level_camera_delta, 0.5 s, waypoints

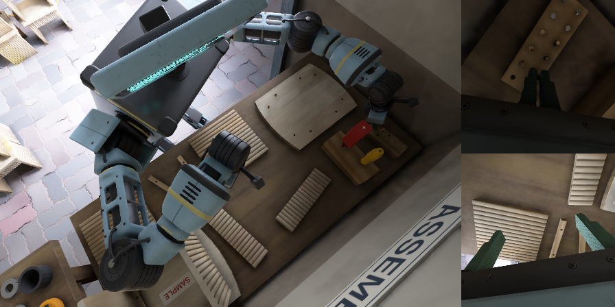R -31 680 174, 0 100 0, -47 0 -88, 110. L 493 813 389, 31 94 -16, -45 -1 -90, 6. Base. Camera 880, -6 94 33, 100 6 0

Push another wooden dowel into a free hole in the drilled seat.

R500500500 L375428620514451493494 B500500500
